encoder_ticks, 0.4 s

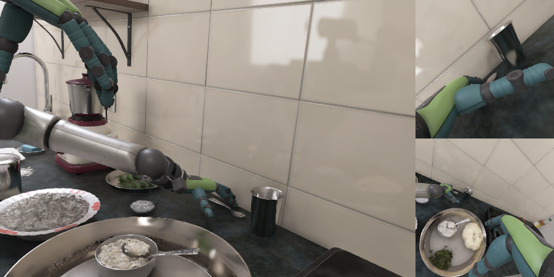R joints 101 51 -69 115 76 -97 59, 506 -199 328, 0 0 -100, 100 0 0, 96, tips 15 -12 123, 21 106 124, 4 106 125, -13 107 122, -28 104 102. L joints 72 -2 -81 22 26 -36 64, 842 80 -9, 31 3 -95, -94 -15 -31, 96, tips 122 -1 32, 23 -120 118, 4 -127 121, -14 -120 117, -33 -114 95. Camera 539 -602 374, 37 90 -23, 93 -36 7
3200,2632,1269,3352,2912,942,2724,96,15,-12,123,21,106,124,4,106,125,-13,107,122,-28,104,102,2864,2020,1129,2298,2338,1633,2772,96,122,-1,32,23,-120,118,4,-127,121,-14,-120,117,-33,-114,95

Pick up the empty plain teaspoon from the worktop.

3199,2632,1269,3352,2912,942,2724,96,15,-12,123,21,106,124,4,106,125,-13,107,122,-28,104,102,2858,2016,1126,2294,2331,1633,2777,96,122,-1,32,23,-121,117,4,-127,120,-14,-119,117,-33,-116,93
